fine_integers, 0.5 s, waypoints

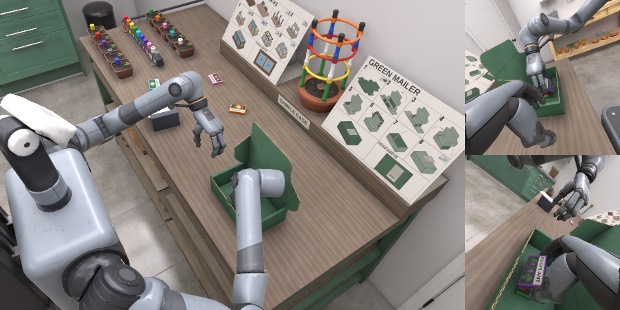R 525 5 870, 0 3 -100, 11 99 3, 58, tips 16 9 124, 27 89 125, 6 78 124, -13 42 57. L 493 189 937, -18 -13 -97, -39 92 -5, 56, tips 17 -10 124, 27 -83 124, 6 -83 125, -13 -40 66. Base. Camera 144 -531 1819, 35 56 -75, 86 -51 2
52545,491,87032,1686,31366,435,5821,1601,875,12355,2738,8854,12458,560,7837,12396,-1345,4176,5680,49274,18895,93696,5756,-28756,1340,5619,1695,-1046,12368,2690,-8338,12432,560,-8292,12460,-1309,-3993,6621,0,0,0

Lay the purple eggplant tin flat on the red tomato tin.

53747,248,87135,1673,31371,441,4368,1786,2502,12243,2635,7419,12437,560,7716,12313,-1327,4113,5742,49273,18886,93699,5756,-28752,1339,5611,1686,-1075,12368,2738,-8329,12436,560,-8313,12438,-1319,-3995,6579,-5,1,0
